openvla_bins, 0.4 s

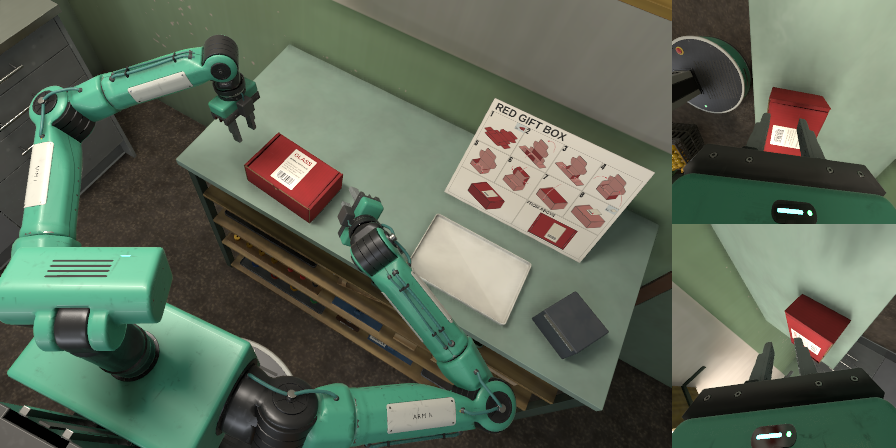R 33 -57 1047, -19 -53 83, -43 80 41, 30. L -223 -228 1111, 6 54 84, 60 -70 40, 40. Base. Camera 1060, 5 -46 -88

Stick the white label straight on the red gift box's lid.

128 128 128 128 128 128 71 121 120 127 128 128 128 93 128 128 128
